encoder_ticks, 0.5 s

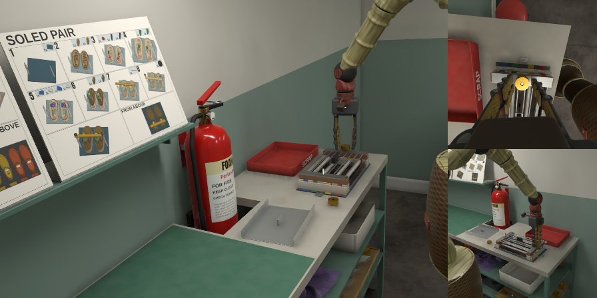R joints 43 15 35 92 0 37 58, 429 -376 88, 0 -1 -100, -98 19 0, 43. Torso joints 210. Base. Camera 462 1263 645, 25 -91 -32, -97 -23 -9
2540,2217,2451,3094,2045,2472,2704,43,210,0,0,2048

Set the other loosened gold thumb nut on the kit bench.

2540,2217,2451,3094,2045,2472,3499,23,210,0,0,2048
